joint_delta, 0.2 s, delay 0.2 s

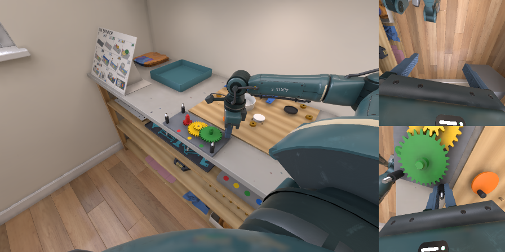R joints 77 87 -87 112 -95 81 -18, 362 -425 32, 0 0 -100, 70 -71 0, 14. L joints 111 77 -97 139 -77 95 -117, 289 269 150, 0 0 -100, 0 100 0, 110. Torso joints 342. Base. Head -36 42. Camera 97 -49 457, 60 -44 -67, -59 -81 0

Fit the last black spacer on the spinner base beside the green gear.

R499498500496504501497515
